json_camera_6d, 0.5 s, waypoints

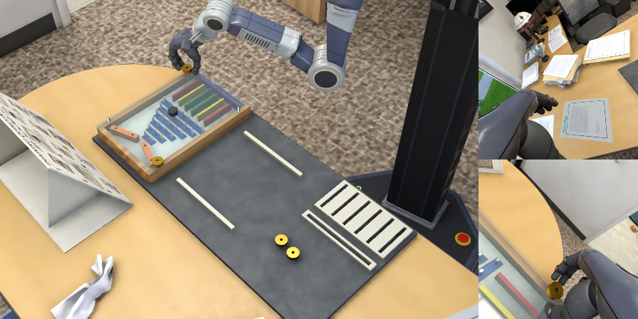R -140 -248 1698, 5 65 75, -83 -40 40, 34, tips 15 22 124, 24 71 125, 7 71 125, -10 40 62, -22 40 56. L 528 9 989, 4 65 76, 58 -64 51, 96, tips 15 12 123, 21 -106 124, 4 -106 125, -13 -107 122, -28 -104 102. Base. Camera 1189, -4 -65 -76
{"right": {"position": [-0.140, -0.248, 1.698], "rotation": [-0.561, 0.644, -0.520, -0.826, -0.395, 0.402], "gripper": 0.034, "thumb": [0.015, 0.022, 0.124], "index": [0.024, 0.071, 0.125], "middle": [0.007, 0.071, 0.125], "ring": [-0.010, 0.040, 0.062], "little": [-0.022, 0.040, 0.056]}, "left": {"position": [0.528, 0.009, 0.989], "rotation": [-0.816, -0.417, 0.399, 0.576, -0.636, 0.513], "gripper": 0.096, "thumb": [0.015, 0.012, 0.123], "index": [0.021, -0.106, 0.124], "middle": [0.004, -0.106, 0.125], "ring": [-0.013, -0.107, 0.122], "little": [-0.028, -0.104, 0.102]}, "base": [0.000, 0.000, 0.000]}

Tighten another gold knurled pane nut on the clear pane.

{"right": {"position": [-0.140, -0.249, 1.698], "rotation": [0.440, 0.670, -0.598, -0.897, 0.359, -0.257], "gripper": 0.033, "thumb": [0.015, 0.022, 0.124], "index": [0.024, 0.071, 0.125], "middle": [0.007, 0.071, 0.125], "ring": [-0.010, 0.041, 0.066], "little": [-0.022, 0.040, 0.058]}, "left": {"position": [0.527, 0.009, 0.989], "rotation": [-0.816, -0.418, 0.399, 0.576, -0.637, 0.512], "gripper": 0.096, "thumb": [0.015, 0.012, 0.123], "index": [0.021, -0.106, 0.124], "middle": [0.004, -0.106, 0.125], "ring": [-0.013, -0.107, 0.122], "little": [-0.028, -0.104, 0.102]}, "base": [0.000, 0.000, 0.000]}
